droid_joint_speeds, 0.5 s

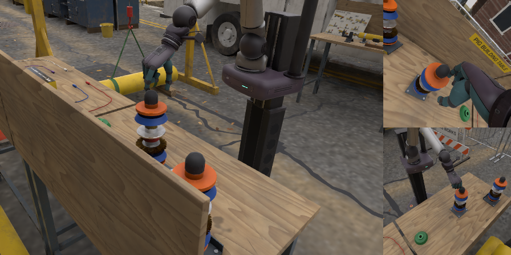R joints -19 23 -7 98 1 22 3, 595 142 295, 1 0 -100, 98 18 1, 39, tips 15 10 124, 12 85 125, 7 43 74, -10 40 66, -21 39 60. Torso joints 804. Base. Camera 1009 941 653, -50 -72 -48, -84 54 6

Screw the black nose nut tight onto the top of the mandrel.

[-0.23, 0.06, -0.11, -0.08, -0.10, 0.03, 0.24, 0.63, 0.000, 0.000, 0.000, 0.003, 0.003, 0.000, 0.000, 0.000, 0.000, 0.000, 0.000, 0.000, 0.000, 0.000, 0.000, 0.000, -0.001, 0.001, 0.006]
